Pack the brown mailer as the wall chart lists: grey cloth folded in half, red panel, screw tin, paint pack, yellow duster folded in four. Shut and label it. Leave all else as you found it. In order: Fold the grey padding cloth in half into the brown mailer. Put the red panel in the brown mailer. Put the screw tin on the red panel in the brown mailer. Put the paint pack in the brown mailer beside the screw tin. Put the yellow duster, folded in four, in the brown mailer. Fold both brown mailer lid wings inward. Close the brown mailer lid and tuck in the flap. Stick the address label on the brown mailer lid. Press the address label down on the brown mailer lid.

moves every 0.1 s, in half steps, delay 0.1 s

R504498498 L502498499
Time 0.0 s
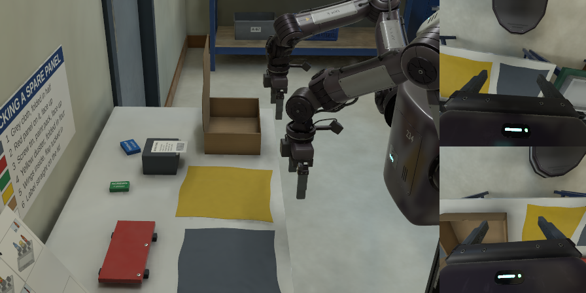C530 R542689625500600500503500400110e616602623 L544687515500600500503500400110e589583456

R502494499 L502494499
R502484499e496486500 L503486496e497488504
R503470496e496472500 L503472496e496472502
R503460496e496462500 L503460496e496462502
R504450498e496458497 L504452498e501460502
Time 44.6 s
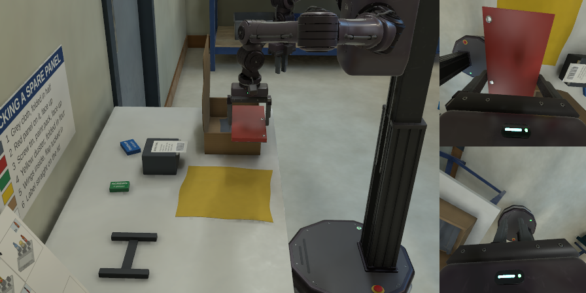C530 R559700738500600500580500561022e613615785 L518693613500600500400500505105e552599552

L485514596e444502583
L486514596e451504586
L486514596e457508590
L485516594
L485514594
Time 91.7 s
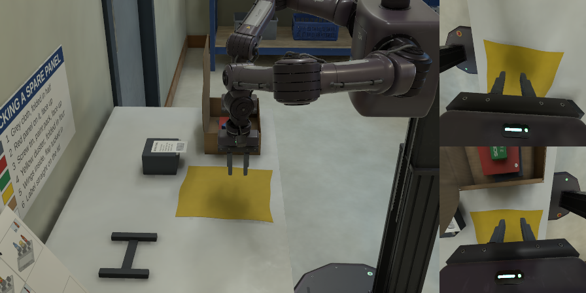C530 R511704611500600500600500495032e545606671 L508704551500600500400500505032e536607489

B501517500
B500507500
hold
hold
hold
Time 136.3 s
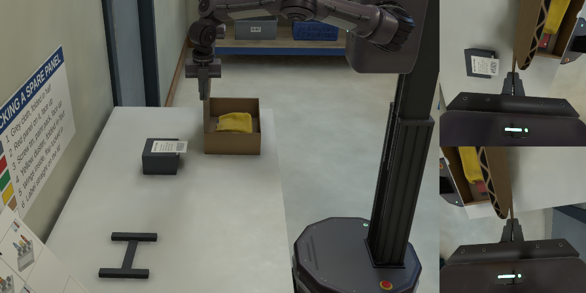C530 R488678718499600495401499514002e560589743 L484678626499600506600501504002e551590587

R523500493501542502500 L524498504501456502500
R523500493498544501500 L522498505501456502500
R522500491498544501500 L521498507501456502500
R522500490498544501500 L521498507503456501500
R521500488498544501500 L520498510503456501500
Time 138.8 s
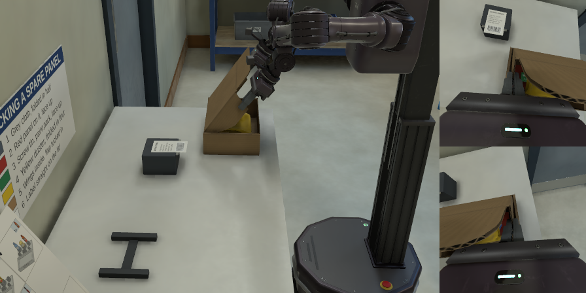C530 R517693703435576503511505599002e573604768 L514693637435576503499495600002e554605568

R523532502505496524500 L520528499497504526500e486532527
R514520502505496515500e482484482 L513516498497504517500
R508512503503498507500e487486482 L508506498498502510500
R503504501502498504500e494492492
R503502501e499498498
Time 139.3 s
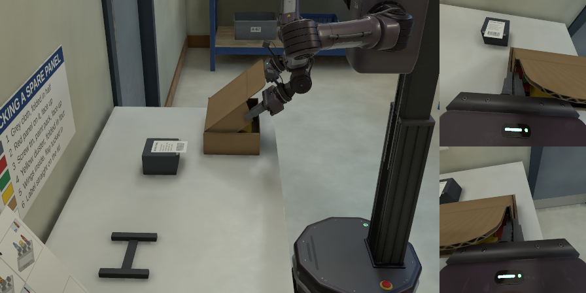C530 R522700704420560504507503600002e570605765 L519701636421561504503497600002e551613574

Re497502499
Re496502497
Re498504501
Re497502499
Re497502499
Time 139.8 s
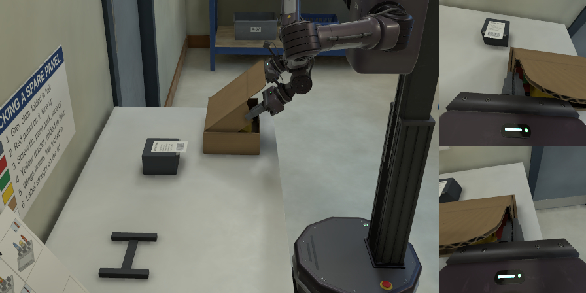C530 R522700704420560504507503600002e570605765 L519700636420560504503497600002e551613574

Re495502498
L503498501500500500534
hold
hold
hold
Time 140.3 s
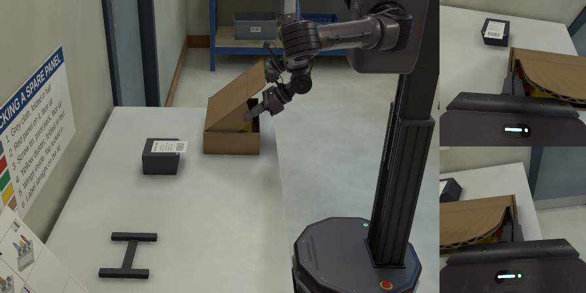C530 R522700704420560504507503600002e570604765 L519700636420560504503497600008e550613574

hold
hold
L506496499
L519486498500500496500
L530476494500500491500
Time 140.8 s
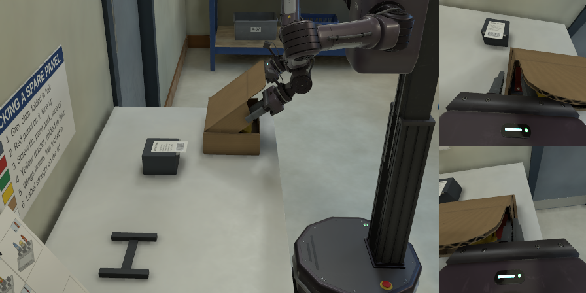C530 R522700704420560504507502600002e570604765 L519700636421561504503497600036e551614573

L531474485506500486500
L525478474511502481506
L520484464519502475500
L513488458526502472509
L509484463532504469500e629508377
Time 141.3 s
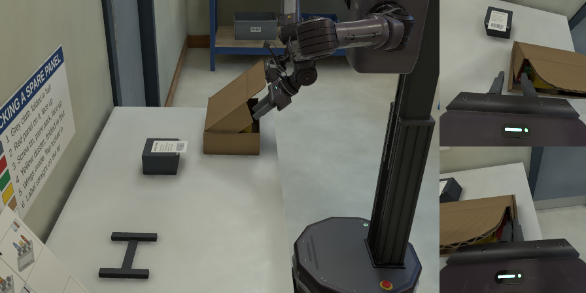C530 R522700704420560504506502600002e569604764 L526695629433573511502486599036e568605550

L506482471538502464511e627540400
L502482477542498462500e600536436
L500480487543494459503
L500478496543492457500
L501478497543492455500
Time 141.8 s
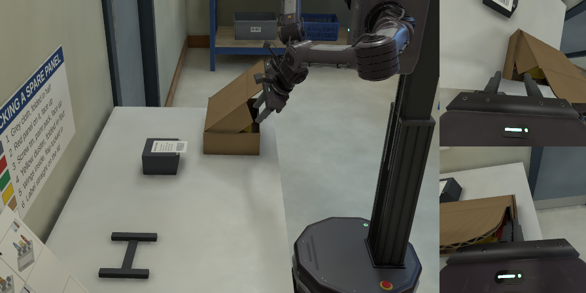C530 R522700704420560504507502600002e570605765 L526690623458583538491455589051e590611534

L502476499543494455500
L502476499543494457503
L503476505547496459500
L504478513550498467500
L506480522554502474500
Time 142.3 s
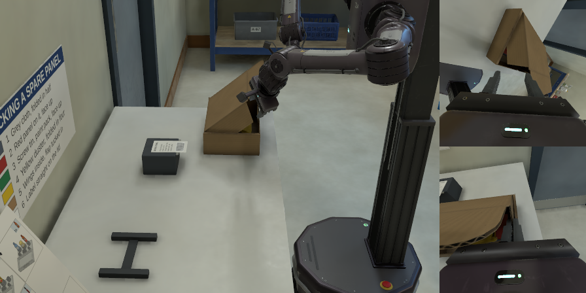C530 R522700704420560504507502600002e570605765 L526683623490568573460430560054e595614532

L508482525557504481500
L509484527559506485500
L510484526559506485500
L511484523554506487500
L509486518546504489500
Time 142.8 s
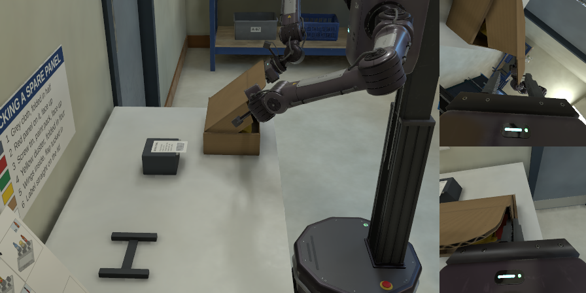C530 R522700704420560504507502600002e570605765 L527679629502526596448418523054e592620533

L506490513532502493500
L505494506519500498500e486520509
Re500502500 L502496504508500498500
Re499500498 L502498504
Re496502500
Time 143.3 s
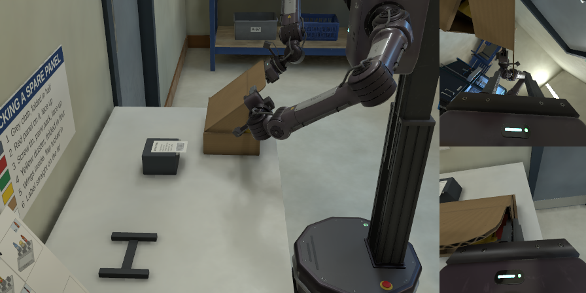C530 R522700704420560504507502600002e570605765 L528677631505500600443418503054e589628535

hold
hold
hold
L501498502
L500498504
hold
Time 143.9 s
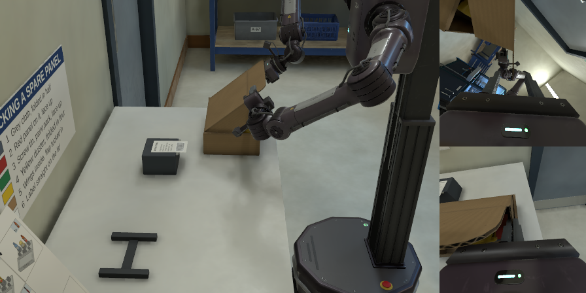C530 R522700704420560504507502600002e570605765 L528677632505500600443418503054e588627535

hold
hold
L501498511
L502498521499500498500
L503498530501500497500
L503496534501502497500
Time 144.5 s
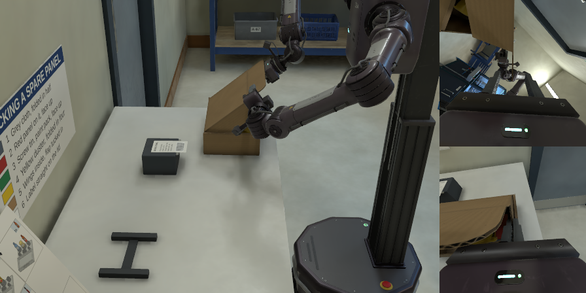C530 R522700704420560504507502600002e570605765 L528677635505500600442419503054e587628536

L501498530
L501498524499500498500
L503498514
L502498508499500498500
hold
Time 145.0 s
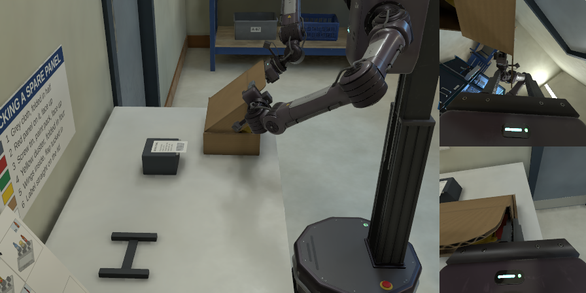C530 R522700704420560504507502600002e570605765 L528677641506500600440420503054e585629538

hold
L503498501500500500460
L503498501500500500460
L503498501500500500460
hold
L501500502500500500461
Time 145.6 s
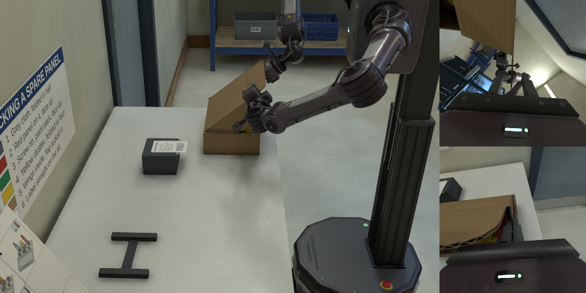C530 R522700704420560504507502600002e570605765 L528677641506500600440420503024e584629538

hold
hold
L503498501
hold
hold
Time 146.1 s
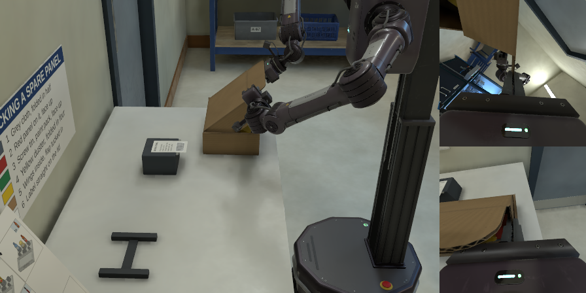C530 R522700704420560504507502600002e570605765 L528677641506500600440420504003e584629538

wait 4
L504496500
hold
hold
L502496499
hold
R503500501500502500534
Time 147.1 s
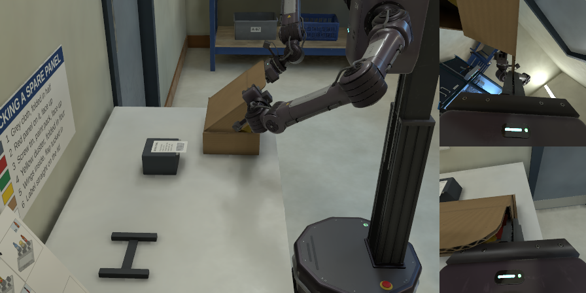C530 R522700704420560504506502600002e570605765 L528677641506500600439421504002e585629538

hold
hold
hold
hold
hold
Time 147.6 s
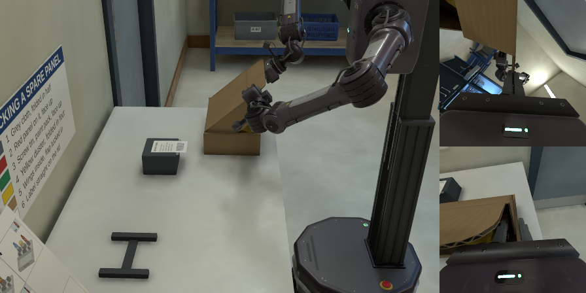C530 R522700704420560504507502600032e570606766 L528677641506500600440420503002e585629538

R504496500499500498500e499498498
R519488498499500494500e519522522
R534476501500500491500e543548548
R536474520499502489500
R530478539499502489500
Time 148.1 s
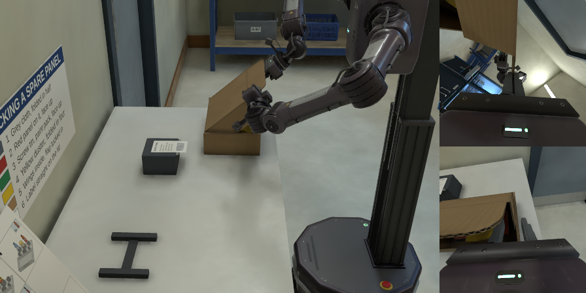C530 R528696705424565504508502600036e578612774 L528677641506500600440420503002e585629537

R523486560499500489500e598492566
R515490573499500489504e635512572 L503502501499500503500
R501488566499500485500e601518547 L508512503501500511500
R485486552499498480512e544502517 L514524502502500521500
R464486526499498476500e480486492 L517538498501500535500
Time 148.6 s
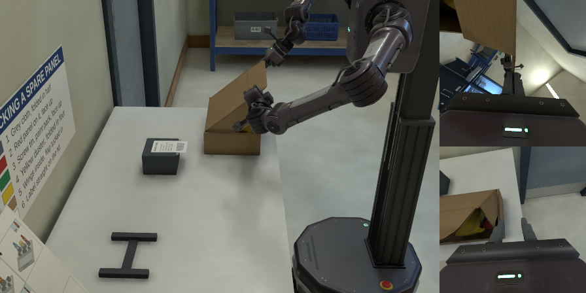C530 R530693720432573504508502600036e601614786 L529678641506500600444417503002e584629538

R450482507500500473521e439474474 L519550498501500544500
R444476498501500470500e425464465 L521554497501498548500
R445474498501500470508e431466462 L525554497502498550500
R447474497499498471500e436470460 L529552499503498552500
R448476494499498471509e435470454 L529550499503500552500
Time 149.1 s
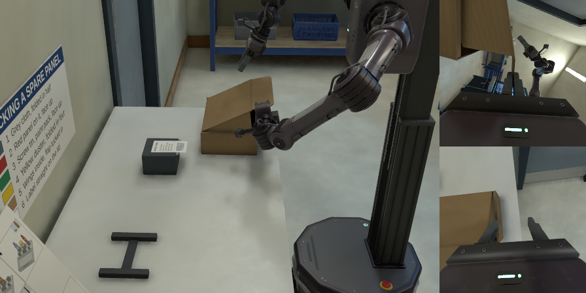C530 R514687722457590502507500600065e586605779 L536694641506500600488401500002e581634541

R449484478500498478500 L520538499501500548500
R449494458499498485508 L511528499501500544500
R449510436500500491500 L503514501502500537500
R449520418501500497508 L496500500502500532500
R452524410500500500500 L492494502502500532500
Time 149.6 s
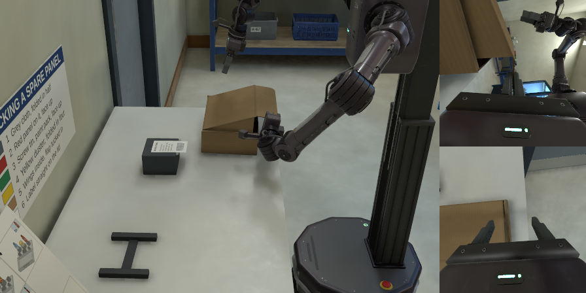C530 R500687711469595502506500600088e571602766 L538701641506500600522402499003e580637543

R452522410498500501508 L492492502502500532500
R452522410e447510404 L492492502501500530500
R453524412501500502509e452516397 L492492502501500530500
R453524412e459526393 L492494502501500530500
R454526414499500503503e469530395 L492494502502500532500
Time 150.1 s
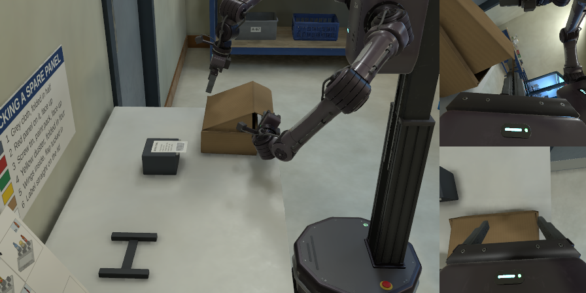C530 R485695683470595502506499600107e553607735 L535700641506500600550413497003e577636544

R463532424e480532403 L492496502502500532500
R475542439 L490498503503498534500
R488552452 L490500503503498539500
R494558461 L490500503504500540500
R498562463500500500500 L491502504503500539500
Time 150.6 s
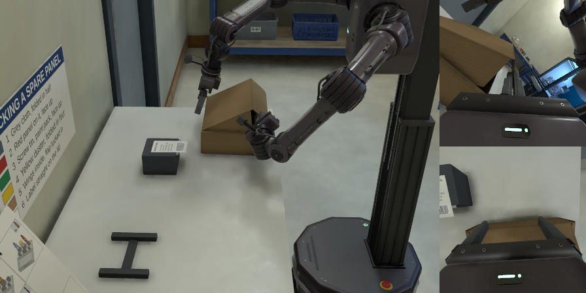C530 R478706667469595502506500600110e550614716 L532700641506500600573432496003e575636546

R500558462 L491502504502500537500
R500548467 L495498503502500523500
R503536479 L501494502503500505500
R508516489 L508488503500500482500
R513502498 L514484502500500462500
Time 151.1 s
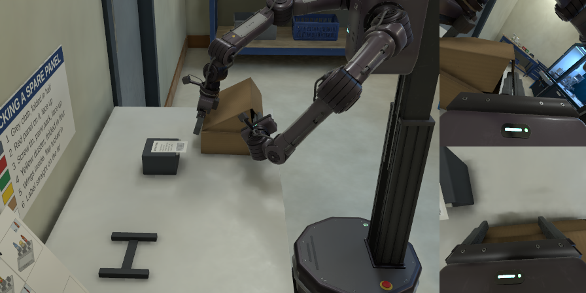C530 R477720658470595502506500600110e552625701 L530700641506500600583445495002e573637548

R515498504 L518484500500502453500
R515498504 L518484500500502453500e507494492
R511498504 L514486502500500460500
R508498503 L512490501500500469500
L509492500499500480500
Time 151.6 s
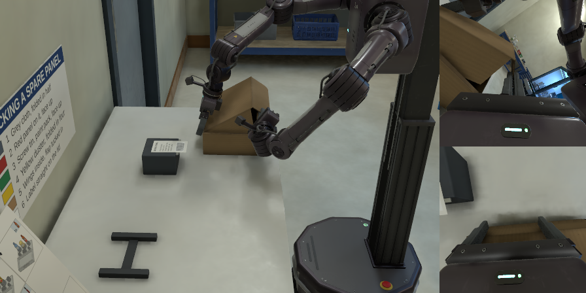C530 R479720658469595502506500600110e551625703 L533697641506499600554416496002e576634544

R507498501 L505496502499500489500
hold
hold
L504500503499500498540
L504500503499500498540
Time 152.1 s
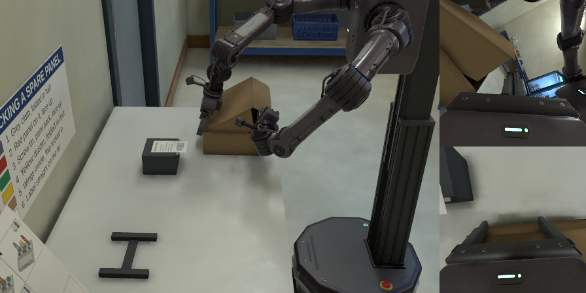C530 R479720658469595502506500600110e551625704 L534696641506500600548412497002e577634543

L501498502500500500540
L501498502500500500540
L501498502500500500540
L504498503500500500540
L504498503500500500529
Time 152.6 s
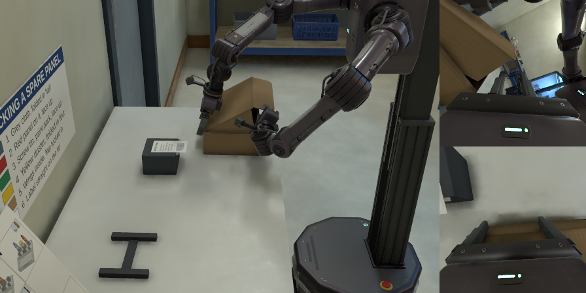C530 R479720658469595502506500600110e551625704 L534696641506500600547412497042e577634543

hold
hold
hold
L503498501498500501500
L502500499490496498500
L498502496479490494500
